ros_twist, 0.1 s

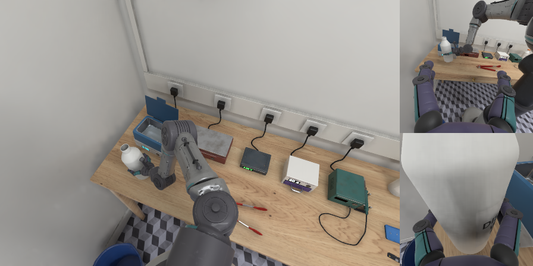R 385 -340 124, 89 -24 -38, -24 -97 6, 66, tips 0 -39 96, 8 38 97, -8 38 97. L 280 81 309, -7 -99 -14, -100 6 8, 83, tips 0 50 96, 8 -49 97, -8 -49 97. Camera 7 -68 876, 21 -54 -81, -93 -37 0

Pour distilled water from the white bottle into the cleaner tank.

right_twist: {linear: {x: -0.063, y: -0.052, z: 0.052}, angular: {x: -0.03, y: 0.59, z: -0.42}}
right_gripper: {position: 0.051}
right_thumb: {thumb_x: 0.000, thumb_y: 0.000, thumb_z: 0.000}
right_index: {index_x: 0.000, index_y: 0.000, index_z: 0.000}
right_middle: {middle_x: 0.000, middle_y: 0.000, middle_z: 0.000}
left_twist: {linear: {x: 0.000, y: 0.000, z: 0.000}, angular: {x: 0.00, y: 0.00, z: 0.00}}
left_gripper: {position: 0.083}
left_thumb: {thumb_x: 0.000, thumb_y: 0.000, thumb_z: 0.000}
left_index: {index_x: 0.000, index_y: 0.000, index_z: 0.000}
left_middle: {middle_x: 0.000, middle_y: 0.000, middle_z: 0.000}
